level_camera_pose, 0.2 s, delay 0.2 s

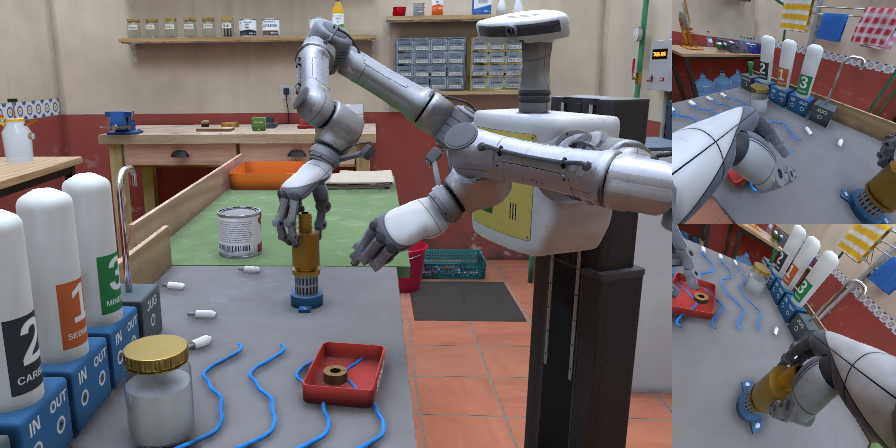R -63 318 1221, 0 100 0, -77 0 -64, 46, tips 14 20 134, 27 82 135, 7 82 135, -11 46 60. L 44 306 1032, -50 72 48, 69 0 72, 7, tips 16 -34 134, 17 -68 135, 7 -47 80, -11 -43 72. Base. Camera 457, 0 23 97, 100 1 0
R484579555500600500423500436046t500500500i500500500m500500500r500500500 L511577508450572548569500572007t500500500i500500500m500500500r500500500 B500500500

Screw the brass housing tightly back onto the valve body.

R484580555500600500402500520031t504544485i497478495m500479494r500499501 Li500501500
